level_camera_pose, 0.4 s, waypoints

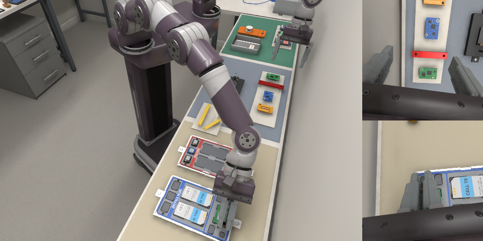R 109 633 226, -20 75 -63, -95 0 30, 9. L 406 537 798, -11 97 -23, -88 2 48, 94. Camera 1550, 0 74 67, 100 0 0
R527658306480575437405500530009 L602634450489597477412502548094

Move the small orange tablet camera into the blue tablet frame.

R527663302475574438407500538008
